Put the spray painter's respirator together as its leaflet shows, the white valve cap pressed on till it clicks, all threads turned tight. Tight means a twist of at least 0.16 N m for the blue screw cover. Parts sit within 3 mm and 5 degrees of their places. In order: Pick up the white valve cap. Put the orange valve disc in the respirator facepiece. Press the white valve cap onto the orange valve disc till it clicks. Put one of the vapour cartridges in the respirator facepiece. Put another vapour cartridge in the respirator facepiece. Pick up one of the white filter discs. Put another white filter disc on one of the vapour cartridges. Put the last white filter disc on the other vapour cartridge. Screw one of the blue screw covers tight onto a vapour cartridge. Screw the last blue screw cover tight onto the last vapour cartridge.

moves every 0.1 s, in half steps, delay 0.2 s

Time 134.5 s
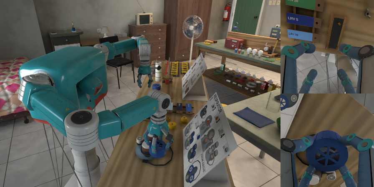C526 R513637407501600500406501533065t500461623i539500623m500539623r461500623e455583363 L505620527500600500570500429058t500536623i536500623m500464623r464500623e494569599

R471496562502436500500
R473498560500440500500
R478510546500452500500
R485518532500466500500
R491512516500482500500
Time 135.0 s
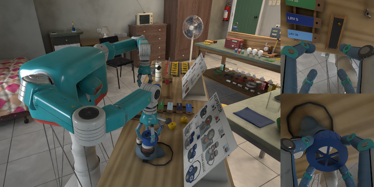C526 R506638424500600500403500474065t500461623i539500623m500539623r461500623e459583368 L505620527500600500570500429058t500536623i536500623m500464623r464500623e494569599

hold
R498498500
hold
hold
hold
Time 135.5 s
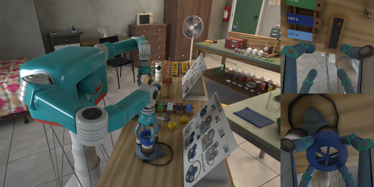C526 R505640427500600500407500463065t500461623i539500623m500539623r461500623e460585370 L505620527500600500570500429058t500536623i536500623m500464623r464500623e494569599

R498514500
R496528501
R496530501
R498526500
R498524500
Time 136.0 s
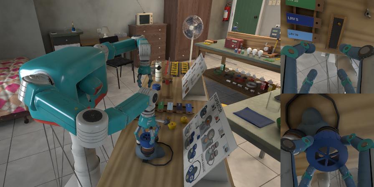C526 R505644427500600500407500463065t500461623i539500623m500539623r461500623e460587370 L505620527500600500570500429058t500536623i536500623m500464623r464500623e494569599

R498522500
R498522502
R498520502
R498510500
hold
